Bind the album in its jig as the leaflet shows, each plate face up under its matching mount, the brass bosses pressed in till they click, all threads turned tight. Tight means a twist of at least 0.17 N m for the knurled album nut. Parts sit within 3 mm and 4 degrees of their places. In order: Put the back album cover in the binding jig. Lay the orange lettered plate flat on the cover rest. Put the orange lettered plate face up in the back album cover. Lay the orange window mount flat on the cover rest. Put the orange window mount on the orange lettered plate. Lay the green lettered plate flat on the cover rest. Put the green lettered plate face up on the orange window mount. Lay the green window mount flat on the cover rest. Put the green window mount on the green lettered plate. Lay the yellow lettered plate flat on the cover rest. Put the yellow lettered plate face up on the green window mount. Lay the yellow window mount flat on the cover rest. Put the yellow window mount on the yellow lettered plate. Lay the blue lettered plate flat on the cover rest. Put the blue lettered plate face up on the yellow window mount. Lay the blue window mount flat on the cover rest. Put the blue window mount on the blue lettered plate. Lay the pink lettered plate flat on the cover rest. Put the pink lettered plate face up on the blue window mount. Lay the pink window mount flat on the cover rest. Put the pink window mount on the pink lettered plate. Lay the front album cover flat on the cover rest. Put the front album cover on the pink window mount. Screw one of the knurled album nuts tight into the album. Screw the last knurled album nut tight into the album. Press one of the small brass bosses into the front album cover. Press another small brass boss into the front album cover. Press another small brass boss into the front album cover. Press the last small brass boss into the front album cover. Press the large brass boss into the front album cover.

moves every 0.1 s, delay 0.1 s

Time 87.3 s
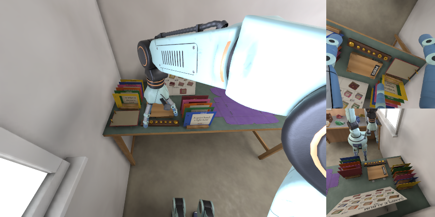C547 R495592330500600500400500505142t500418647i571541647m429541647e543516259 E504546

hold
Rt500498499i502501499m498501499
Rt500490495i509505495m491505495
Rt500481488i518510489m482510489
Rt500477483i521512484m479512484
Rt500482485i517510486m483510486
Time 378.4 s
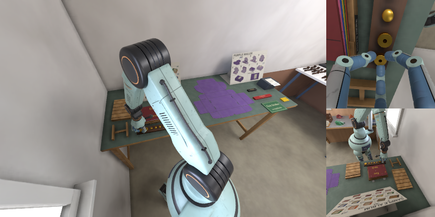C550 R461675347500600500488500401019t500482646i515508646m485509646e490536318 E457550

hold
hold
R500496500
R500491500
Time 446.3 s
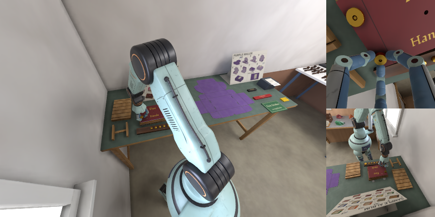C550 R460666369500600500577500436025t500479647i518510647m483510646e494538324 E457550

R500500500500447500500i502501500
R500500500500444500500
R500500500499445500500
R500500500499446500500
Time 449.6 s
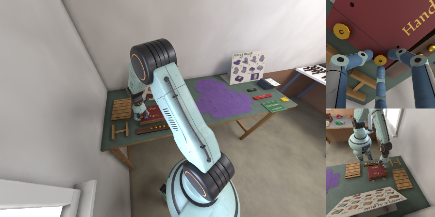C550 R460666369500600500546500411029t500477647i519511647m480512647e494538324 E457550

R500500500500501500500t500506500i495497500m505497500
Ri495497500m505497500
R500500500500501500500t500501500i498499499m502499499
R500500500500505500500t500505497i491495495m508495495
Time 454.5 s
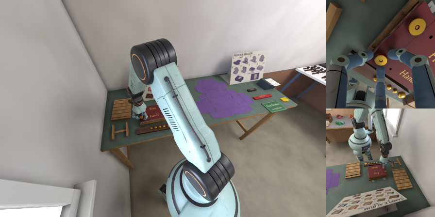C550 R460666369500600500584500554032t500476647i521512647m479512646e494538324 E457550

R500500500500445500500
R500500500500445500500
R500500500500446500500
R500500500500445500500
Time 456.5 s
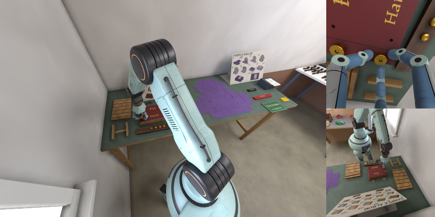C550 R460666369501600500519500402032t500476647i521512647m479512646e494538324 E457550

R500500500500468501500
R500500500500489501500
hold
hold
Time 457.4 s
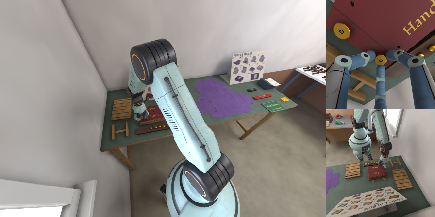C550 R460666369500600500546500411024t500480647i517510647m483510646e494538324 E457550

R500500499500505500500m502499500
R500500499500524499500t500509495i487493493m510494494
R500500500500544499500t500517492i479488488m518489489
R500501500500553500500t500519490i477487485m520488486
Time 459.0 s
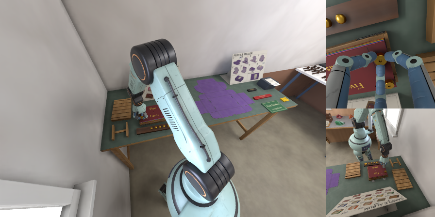C550 R460666369500600500420500560018t500483646i514509646m486508645e494538324 E457550

R500499499500511500500i473483481m525484482
hold
hold
R500499499500512500500
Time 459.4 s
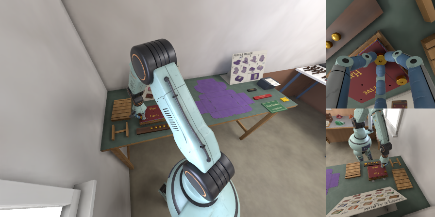C550 R460666369500600500440500580018t500483646i515509646m486509645e494538324 E457550

R500499500500525500500
R500500500500530500500
R500500500500530500500t500520490i475486484m522484485
R500499500500530500500t500516492i480489488m516487489
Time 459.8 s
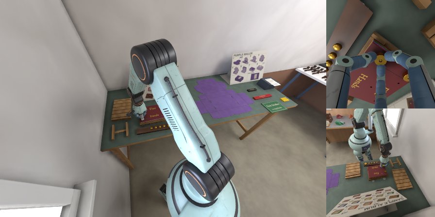C550 R460666369500600500473500596018t500483646i515508646m486509645e494538324 E457550

R500499500500529500500
R500500499500518500500
Rt500518491i478489487m517485488
Rt500520490i475488485m519483486
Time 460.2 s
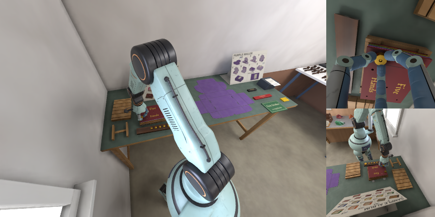C550 R460666369500600500505500600018t500483646i516507646m487510645e495538324 E457550

Rt500522488i472487482m522481483
R500499500500502500500t500523487i471486480m523481482
R500499500500509500500
R500500500500516500500m522480482
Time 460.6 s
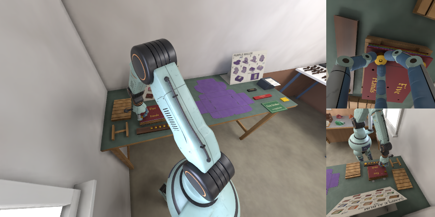C550 R460666369500600500511500599018t500483646i516507646m487510645e495538324 E457550

R500500500500519500500
R500499500500521500500
R500499500500520500500i470487480
R499500500500520500500
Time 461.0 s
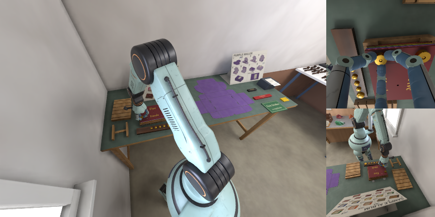C550 R460666369499600500540500592018t500483646i516507646m487510645e495538324 E457550

R500500500500520500500
R500499500500520500500i469489480m521479482
R500499500500515500500
R500500500500510500500m520477482
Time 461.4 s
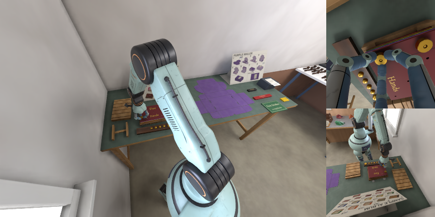C550 R460666369499600500563501578018t500483646i517506646m488510645e495538324 E457550

R500500500500508499500
R500499500500507499500
R500500500500499500500i468491480m519476482
hold
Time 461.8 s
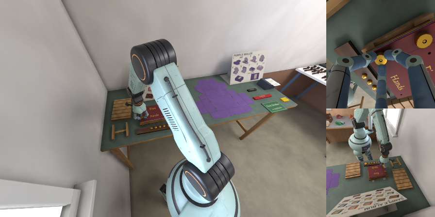C550 R460666369500600500567500574018t500483646i517506646m488510645e494538324 E457550

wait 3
Rt501517491i476490486m518484487
Rt500506498i491498497m505493497
Rt500499500i501501500m499500500
Rt500497500i502502500m497501500
Rt500495500i503503500m495502500
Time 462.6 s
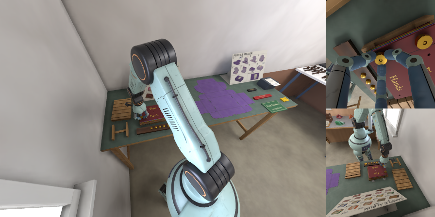C550 R460666369500600500566500575020t500482646i518507647m487510646e494538324 E457550

Rt500493500i504505500m493502501
Rt500495500i504505500m493502501
Ri502503500
R500499500
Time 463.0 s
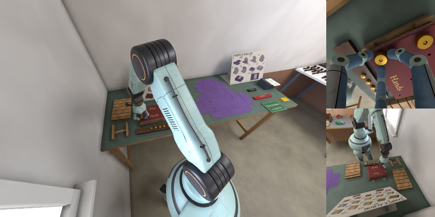C550 R460666369500600500566500575033t500475646i522511647m480512646e494538324 E457550

R500493500m499500500
R500488500
R500491500
hold
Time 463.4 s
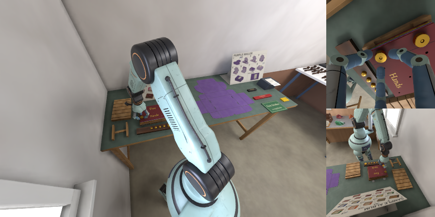C550 R460663369500600500566500575035t500474646i523512647m478513646e495537323 E457550

hold
hold
R505492495500504500500t500504500i495498500m504498500
R512485488500510500500
R523488478500519500500t500504500i495498500m504497500
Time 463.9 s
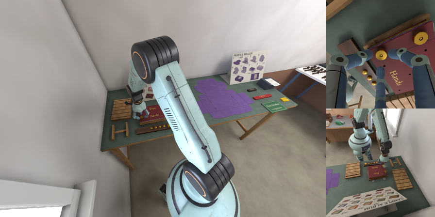C550 R461661368500600500568500573034t500475646i522512647m478513646e497535322 E457550

R532498469500526500500t500500501i499499499m501499500
R533512468500527500500t500508497i489494495m511494495
R529525472500523499500t500503500i499499500m502499500
R520527481499516499500t500509496i489494495m511494495
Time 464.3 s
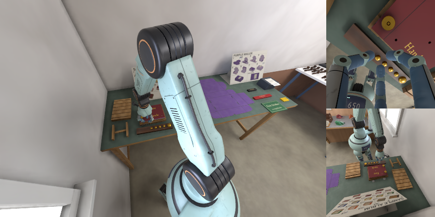C550 R475662356499600500591500542017t500482645i514508645m486508645e502528317 E457550

R509522491499508500500t500497501i503502502m497502502
R503513496t500498502
Rm494503503
R500500500t500499501
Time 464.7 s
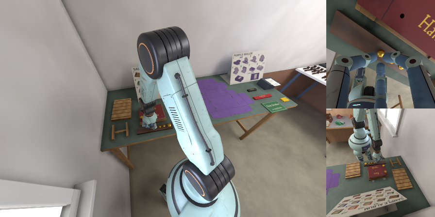C550 R479670351500600500595501531018t500482646i514508646m486509646e501530319 E457550

hold
hold
R500502500
R500505501
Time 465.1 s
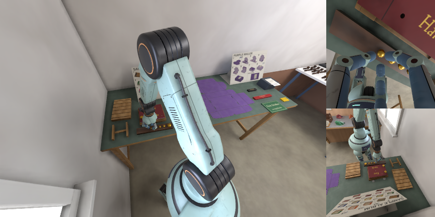C550 R479671352500600500595500531021t500481647i516509646m484509646e501531320 E457550

R500506501
R499505501
R499505501
R500505500
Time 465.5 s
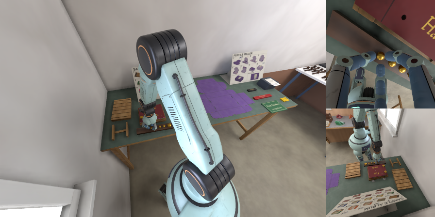C550 R479673352500600500595500531021t500481647i516509646m484509646e500533321 E457550

R500506500
R500506500
R500505500
R500504500
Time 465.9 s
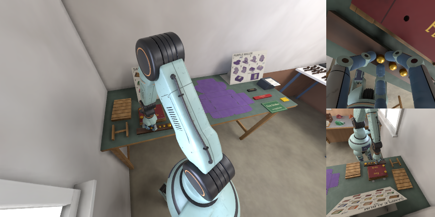C550 R479675352500600500595500531021t500481647i516509646m484509646e499534322 E457550

R500500500
Ri501500500
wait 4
Rt500504500i497498500m504498500
R500501500t500505500
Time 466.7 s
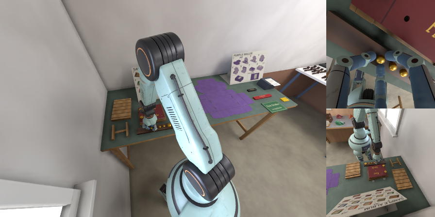C550 R479675352500600500595501531021t500481647i516509646m484509646e499534323 E457550

Rt500505500i496498500m504498500
Rt500505500i496498500m504497500
Rt500500499i496498500m500499500
Rt500503498i497498498m504497498
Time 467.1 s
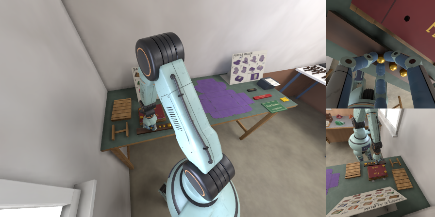C550 R479675352500600500595501531014t500486647i513507647m487508647e499534323 E457550

Rt500505497i495497496m506496496
Ri495498497
R500501500m506497497
hold
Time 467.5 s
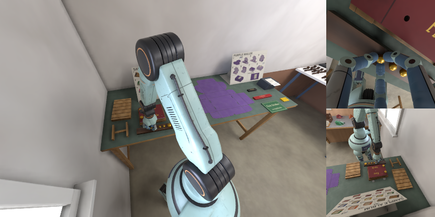C550 R479675352500600500595500531013t500486646i513507646m487507646e499534323 E457550

hold
R500500500
R500497500
R500489500
R499481502500501500500
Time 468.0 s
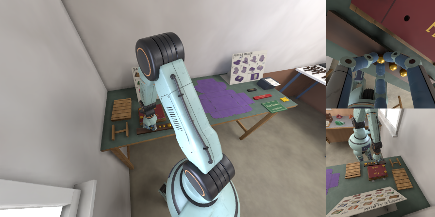C550 R479674352500600500595500531013t500486646i513507646m487507646e500533321 E457550

R496471510500505499500
R491465521500510499500
R486464533500515500500
R484470541500518500500
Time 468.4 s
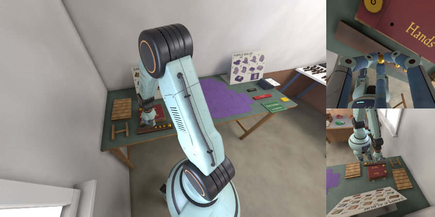C550 R477663357500600500597500524013t500486646i513507646m487507646e503528317 E457550

R483480547500521499500
R482492551500523499500
R483508550501522500500t500504499i495496498
R486520544501519500500
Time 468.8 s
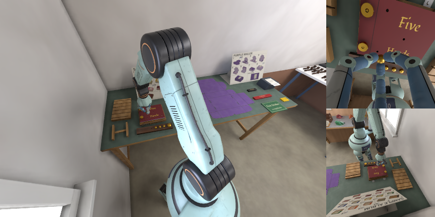C550 R468654379501600499599499488013t500486646i513507646m487507646e501536326 E457550

R490523531501513500500
R495520515501506500500
R498512505501503501500
R500505501
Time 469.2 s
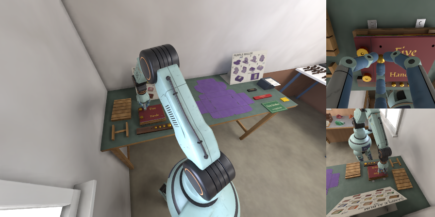C550 R464662390501600499596499472013t500486647i513507646m487507646e498545333 E457550

R500501500
hold
hold
R499500504
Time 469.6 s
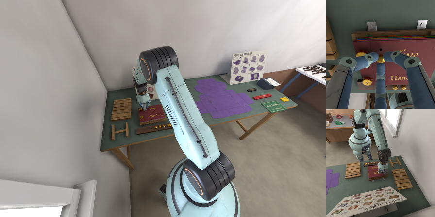C550 R464663391500600500596500471013t500486647i513507646m487507646e497546334 E457550

R498500508
R498502508
R499502506
R499501504
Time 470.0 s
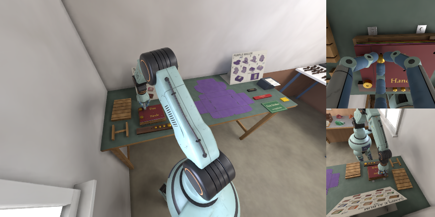C550 R463664394500600500596500471013t500486647i513507646m487507646e497548335 E457550

hold
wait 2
R500501499t500507496i491495495m509496496
R501503498t500509495i488494493m511494494
R501505498t500509495
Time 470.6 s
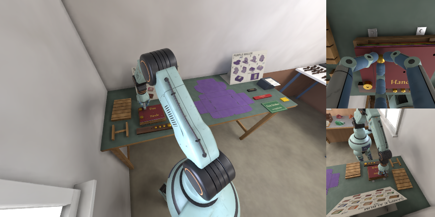C550 R463664394500600500596500471012t500487646i513507646m488508646e497548335 E457550

R500505499m511493494
R500505500
R500505501t500508496m512494494
R500505500
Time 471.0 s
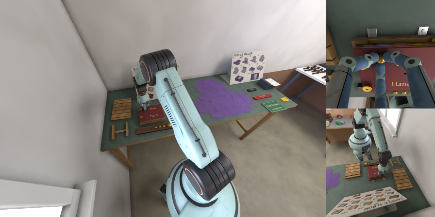C550 R463667394500600500596500471011t500487646i512507646m487507646e496549336 E457550

R500505500
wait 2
R500503500
R500502500
R500500500
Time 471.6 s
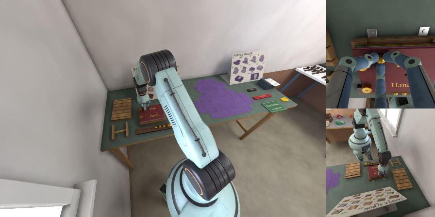C550 R463667394500600500596500471011t500487646i512507646m488507646e496549336 E457550

R500499500
R500498500
R500497500
hold
Rt500502500i496498498m506497497
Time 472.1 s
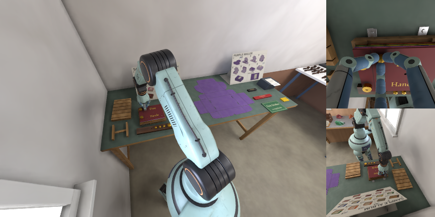C550 R463666394500600500596500471004t500492644i510505644m490506645e497549336 E457550

Rt500499501i497499499m504498498
Rm503498498
R500500500
R501490499500499500500t500497501i499501500m501499499
R503479495500498500500t500493502i503503501m497502501
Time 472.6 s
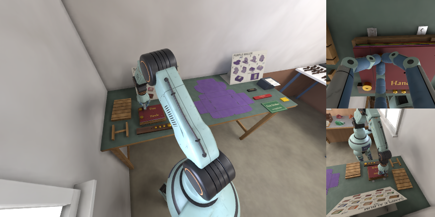C550 R463664393500600500596500472003t500491644i509505644m492505644e497547335 E457550

R511472480500494500500t500490502i507505502m492505502
R519473465500489500500i507504502
R524482456500486500500m495503501
R527493451499485500500m498501501
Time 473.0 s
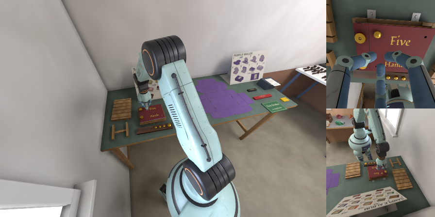C550 R471653380500600501599500486020t500481646i515509646m484509646e503533324 E457550

R526507452499485500500
R526519454499485499500
R523528459499487499500
R520532465500489500500
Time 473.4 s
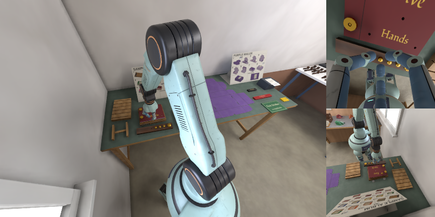C550 R482661361500600500600500508021t500481646i516509646m484509647e506527318 E457550

R514530476500493500500
R506522488499497500500
R502513495
R501504499500499500500
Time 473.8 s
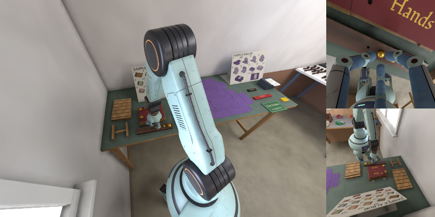C550 R486671353500600500599500515021t500481646i516509646m484509647e505530321 E457550

R500500500
hold
hold
R500502500
R501505500
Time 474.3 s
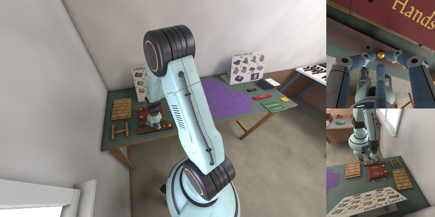C550 R486671354500600500599500516021t500481646i516509646m484509647e504530321 E457550

R501506500
R500506500
R500506500
R500505500
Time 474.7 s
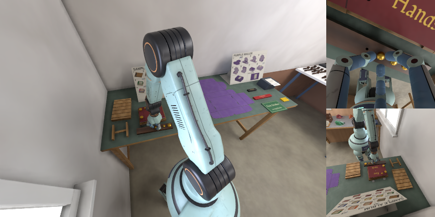C550 R487673353500600500599500516021t500481646i516509646m484509647e503532323 E457550

R500505500
R500506500
R500506500
R500500500
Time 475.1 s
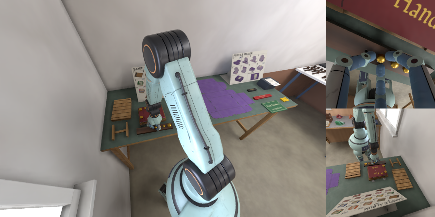C550 R487675354500600500599500516021t500481646i516509646m484509646e503533324 E457550

hold
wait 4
Rt500501500i499499500m502499500
Rt500504500i496498500m504498500
R500501501
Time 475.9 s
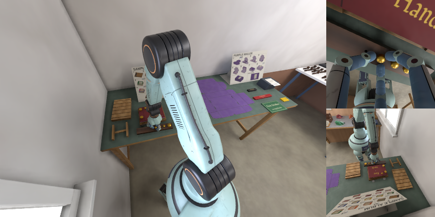C550 R487675353500600500599500516020t500482646i516509646m484509647e503533324 E457550

Rt500504500i496498500m504497500
Ri496497500m505497500
Rt500499500i501500500
Ri501500499m506497499
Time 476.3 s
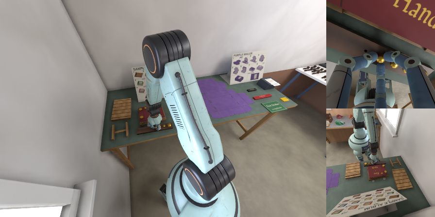C550 R487675354500600500599500516015t500484647i513508647m487508648e503533324 E457550

Rm506496499
Ri499499500m502498499
R499502501t500504499i494497498m506496497
Rt500505498i493496497m507495496
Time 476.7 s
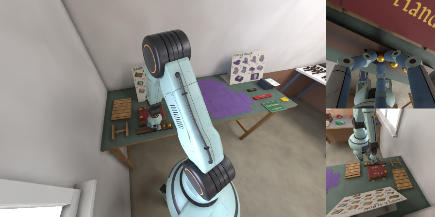C550 R487675354500600500599500516015t500483647i514508647m488507648e503533324 E457550

hold
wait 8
R500501500
R500500500
R500495500
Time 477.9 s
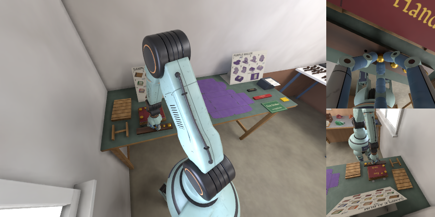C550 R487675353500600500599500516012t500485646i513507646m489506647e503533324 E457550

R500488500
R498476503500497500500t500503499m505498497
R494465507500492500500m502499499
R487459515500481499500t500501500i498499500
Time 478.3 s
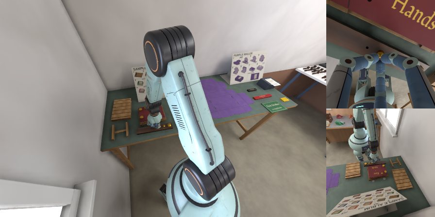C550 R486667354500600500598500519003t500488645i508504644m494503644e506527318 E457550

R484465518500478499500t500501502i500500503m500500503
R491483511499488500500t500501502
R498497503t500502501i498499501m502499501
R500501500500500500500t500505500i495498500m503499500
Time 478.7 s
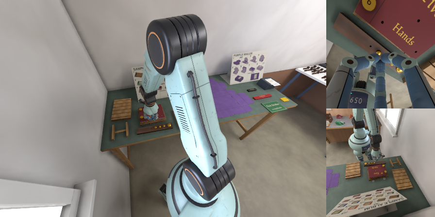C550 R481656360500600500591500541003t500489647i509504647m493503647e508524315 E457550

Rt500505500
R500500500t500505500
R500500500t500502499i496498498m505497498
R502505497500501500500t500500499i498499498m503498498
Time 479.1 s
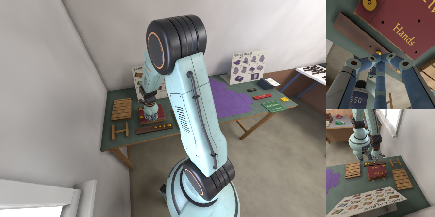C550 R481656360500600500591500541000t500492648i507504648m493504648e508524315 E457550

R506513493500503500500t500495499i503502499m497502499
R510522488500505500500t500491499i508505499m491505499
R512528485500506500500t500491499i509505499m490506499
R509526488500505500500
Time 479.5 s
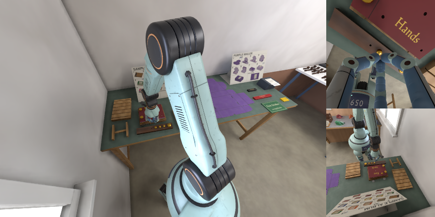C550 R484662357500600500593500537006t500487647i509506647m491505647e507526317 E457550

R505522493500503500500t500497500
R502512498
hold
hold
